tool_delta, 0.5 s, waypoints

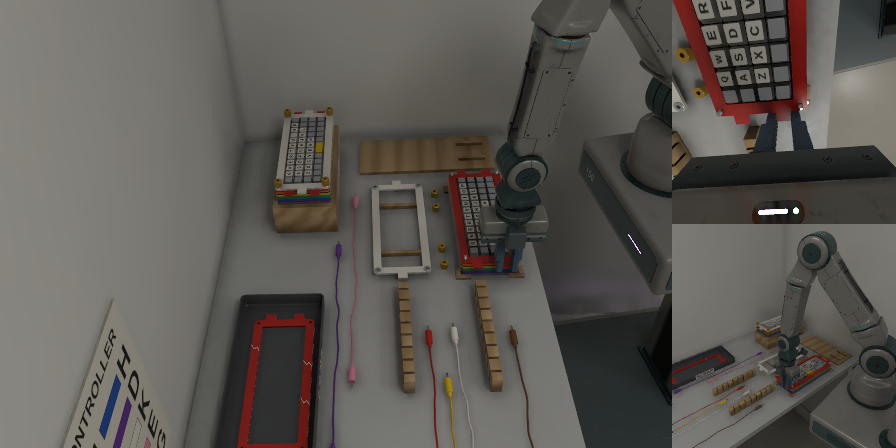R 251 937 881, -1 100 -4, 100 1 -2, 17. Base. Camera 980, -5 68 73, 100 7 0

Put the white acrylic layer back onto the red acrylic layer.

R500500500500500500511 B500500500
